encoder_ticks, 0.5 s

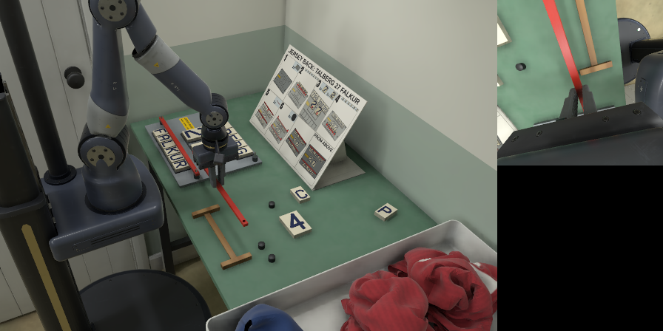R joints 21 18 122 0 39 69, 317 -101 88, 0 0 -100, -100 1 0, 12. Torso joints 480. Base. Camera -65 -1043 925, 36 71 -61, 89 -45 0
2290,2257,3439,2045,2496,2839,12,480,0,0,2048

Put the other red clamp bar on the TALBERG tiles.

2007,2335,3320,2056,2535,3115,7,480,0,0,2048
